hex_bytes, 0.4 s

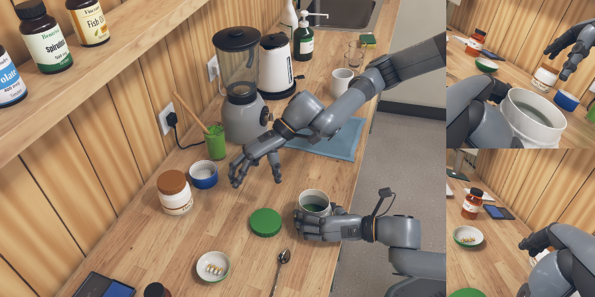R 9 671 646, -19 95 -24, -96 -23 -18, 96, tips 17 -13 122, 29 105 124, 6 107 125, -13 40 67. L 150 772 610, -47 39 79, 88 15 45, 86, tips 17 10 122, 28 -92 126, 6 -93 126, -17 -91 121. Camera 1721, -7 65 76, 99 11 0

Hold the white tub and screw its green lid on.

8F5770987A5C6AD468000800800800800800800800800800800800800800800800800800800412800800800800800800800800800800800800
